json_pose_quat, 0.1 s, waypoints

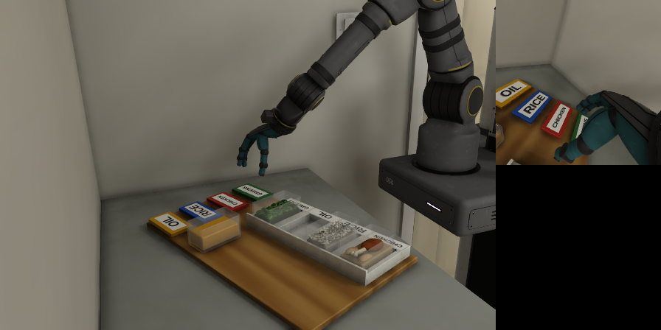R 504 -107 120, 31 9 -95, 27 -96 0, 70, tips 13 -2 104, 18 81 105, 4 81 105. Base. Camera 781 806 467, -27 -90 -34, -95 30 -5
{"arm": {"position": [0.504, -0.107, 0.120], "rotation": [0.024, -0.977, -0.135, -0.163], "gripper": 0.070, "thumb": [0.013, -0.002, 0.104], "index": [0.018, 0.081, 0.105], "middle": [0.004, 0.081, 0.105]}, "base": [0.000, 0.000, 0.000]}

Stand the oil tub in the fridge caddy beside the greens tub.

{"arm": {"position": [0.509, -0.102, 0.120], "rotation": [0.028, -0.977, -0.135, -0.163], "gripper": 0.071}}
